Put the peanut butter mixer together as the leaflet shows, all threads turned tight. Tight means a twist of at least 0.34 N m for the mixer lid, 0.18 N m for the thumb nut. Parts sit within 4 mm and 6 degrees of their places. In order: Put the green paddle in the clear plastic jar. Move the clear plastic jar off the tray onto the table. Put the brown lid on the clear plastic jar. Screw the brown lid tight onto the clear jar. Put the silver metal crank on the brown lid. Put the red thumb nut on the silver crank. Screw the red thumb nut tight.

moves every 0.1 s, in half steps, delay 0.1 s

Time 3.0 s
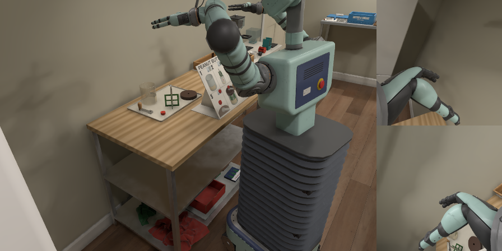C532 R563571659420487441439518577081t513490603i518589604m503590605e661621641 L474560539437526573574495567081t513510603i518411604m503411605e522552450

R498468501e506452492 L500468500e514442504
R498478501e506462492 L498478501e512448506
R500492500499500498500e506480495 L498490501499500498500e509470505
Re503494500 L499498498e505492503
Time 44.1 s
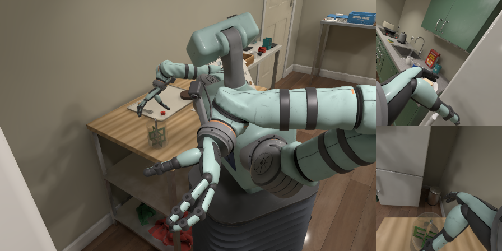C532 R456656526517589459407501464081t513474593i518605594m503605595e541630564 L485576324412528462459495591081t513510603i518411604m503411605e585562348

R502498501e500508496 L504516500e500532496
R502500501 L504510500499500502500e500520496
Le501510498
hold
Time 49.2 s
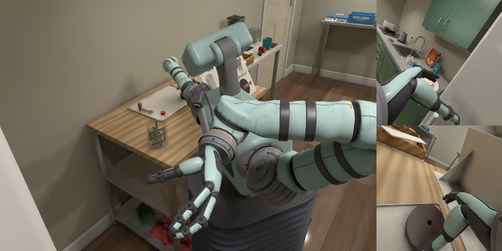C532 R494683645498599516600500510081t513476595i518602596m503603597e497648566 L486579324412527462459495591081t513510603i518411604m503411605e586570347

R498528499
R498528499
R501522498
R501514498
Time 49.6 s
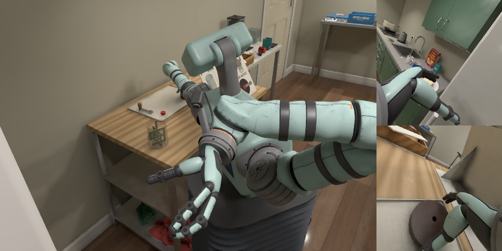C532 R493689645498599516600500510081t513476595i518602596m503603597e496649565 L486579324412527462459495591081t513510603i518411604m503411605e586570347

R501508498
R501504498
hold
hold
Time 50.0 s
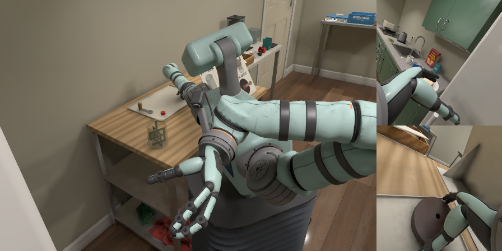C532 R493692645498599516600500510081t513476595i518602596m503603597e496649565 L486579324412527462459495591081t513510603i518411604m503411605e586570347

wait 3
Rt500505503i500496503m500495504
hold
Ri500496503m500495504
Ri500496503m500494503
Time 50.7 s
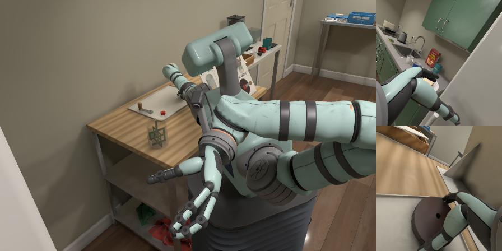C532 R493692645498599516600500510081t513479598i518599598m504599600e496649565 L486579324412527462459495591081t513510603i518411604m503411605e586570347

Rt500501501i500496503m500494503
Rt500502501i500495503m500494503
Rt500503502i500494504m500495503
Rt500503502i500494503m500499500
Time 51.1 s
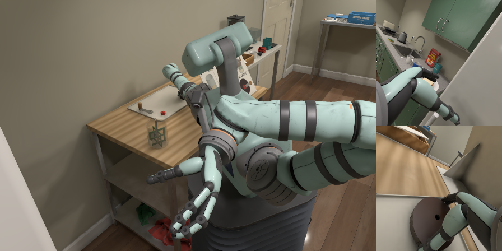C532 R493692645498599516600500510081t513482599i518594602m504593604e496649565 L486579324412527462459495591081t513510603i518411604m503411605e586570347

Rt500501500i500498501m500499500
Rt500505502i500496501m500498500
R503498499t500510503i500494502m500496501
Rt500511504i500493502m500495501
Rt500511503i500490503m500493502
Rt499511503m500492502
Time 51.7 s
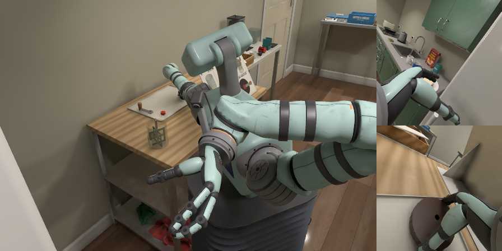C532 R493692645498599516600500510081t513484600i518593602m504592604e496649565 L486579324412527462459495591081t513510603i518411604m503411605e586570347

R501486498i499490504
R501470498
R492452494502492501500
R477440484504478500500
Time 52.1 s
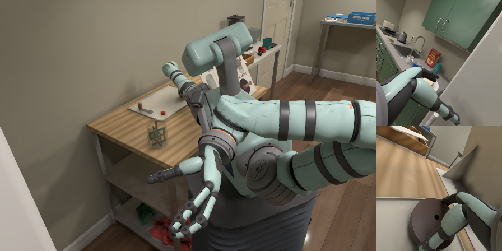C532 R492686645497599517599501512081t513484601i518593603m503592605e497650565 L486579324412527462459495591081t513510603i518411604m503411605e586570347

R453438473507460499500
R429446459512442499500e524562474
R411456450514432498500e531556473
R405460447517428497500e535540479
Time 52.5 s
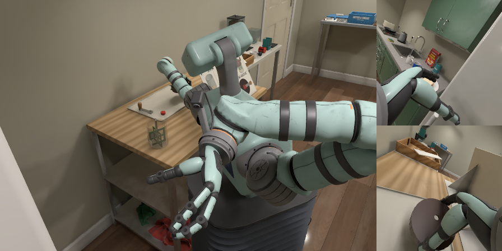C532 R478675637491597523587496550081t513484601i518593603m503592605e502663560 L486579324412527462459495591081t513510603i518411604m503411605e586570347

R408458447518426495500e542522487
R413460445517424493500e549508495
R423462438516424490500e555496500
R436464431516424485500e561488503
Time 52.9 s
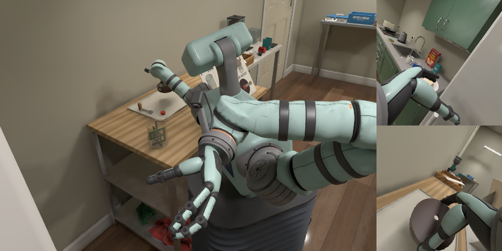C532 R459667625482594529547482587081t513484601i518593603m503592605e512665558 L486579324412527462459495591081t513510603i518411604m503411605e586570347

R447468426515424483500e563480504
R460472423512424479500e561478503
R470472421509424478500e558472504
R478476418507424477500e558466504
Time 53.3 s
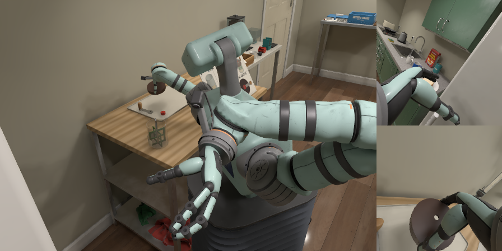C532 R449661609481594528490470595081t513484601i518593603m503592605e525660559 L486579324412527462459495591081t513510603i518411604m503411605e586570347

R486478415505424476500
R492478412503424475500
R497480410501424476500
R504482409499424475500
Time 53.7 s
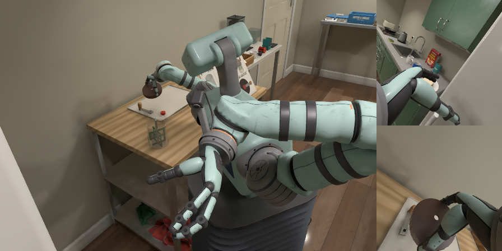C532 R447657592485596523442473577081t513484601i518593603m503592605e533654559 L486579324412527462459495591081t513510603i518411604m503411605e586570347

R509484409496424476500e530464501
R512484406493424477500e521464503
R515486405491424478500e513464506
R515486405488424479500t498510502m501492501e504466511
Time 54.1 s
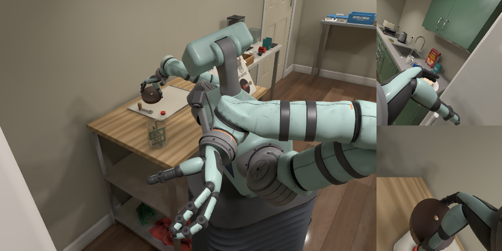C532 R449654569493599513404490526081t513484601i518593603m503592605e541645560 L486579324412527462459495591081t513510603i518411604m503411605e586570347

R515486405485424480500e494468513 Le500498500
R515486405484422483500e487472514
R517486406483422485500e477476515
R517486406480424486500
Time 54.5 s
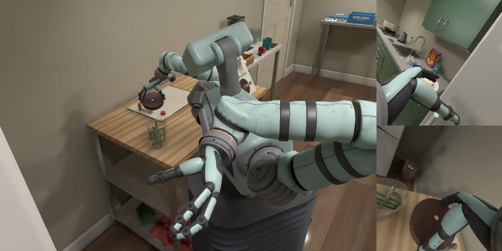C532 R453652548503600502405503469081t513484601i518593603m503592605e538639563 L486579324412527462459495591081t513510603i518411604m503411605e586570347

R514488411479428488500
R513488422482436491500
R510490438483450494500
R508490457487466496500
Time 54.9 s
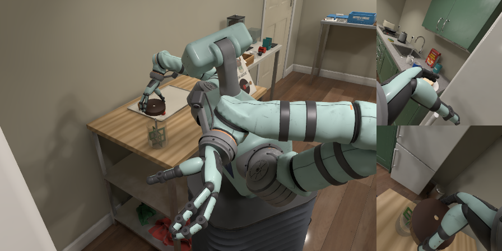C532 R456651532510599494427503432081t513484601i518593603m503592605e532636565 L486579324412527462459495591081t513510603i518411604m503411605e586570347

R507494472492480498500
R503498484494488499500
R502498492
R502498496498498499500
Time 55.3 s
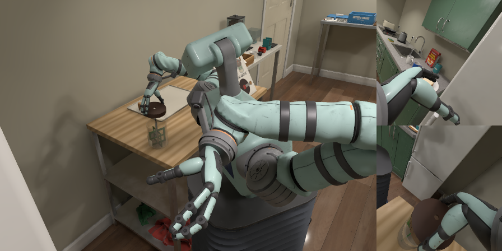C532 R457650527513599490438500422081t513484601i518593603m503592605e528635567 L486579324412527462459495591081t513510603i518411604m503411605e586570347

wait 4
Lt500501500i500499500
Lt500506498i500493497m500496498
Lt499513493i500490494m500489494
Lt500517489i500483489m500484490
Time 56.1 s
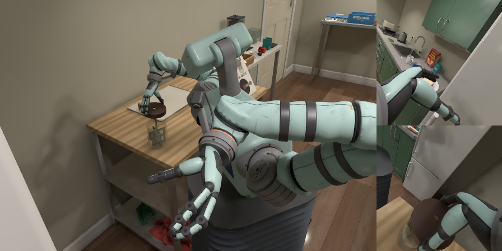C532 R457650527513599490438500421081t513484601i518593603m503592605e528635567 L486579324412527462459495591081t513512603i518410604m503410605e586570347

Lt499515489i500484488m500484489
Lt499509492m500489491
Li500495495
Li500497497
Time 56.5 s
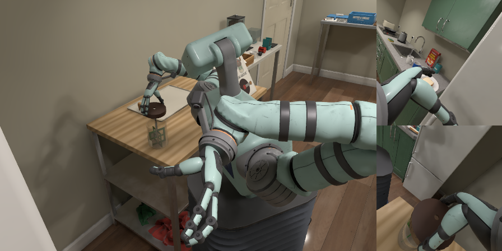C532 R457650527513599490438500421081t513484601i518593603m503592605e528635567 L486579324412527462459495591081t511530591i518392592m503391592e586570347

Rt499508502m501491501 Lt500501499i500499498m500499499
L503500499t502501499
L501508498505500498500
L495520496515502496500
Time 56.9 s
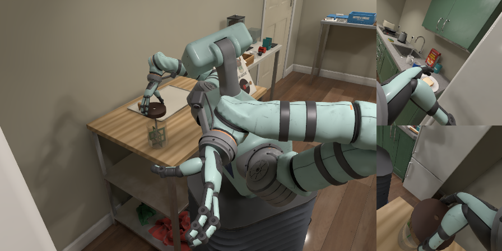C532 R457650527513599490438500421081t513484600i518593603m504592605e528635567 L486579324412527462459495591081t512531589i518390590m503390591e586570347

L492538494525504494500
L488556497537504493500e488508470
L486572502546506491500e483510465
Re498506499 L484584510556508489500e481518457
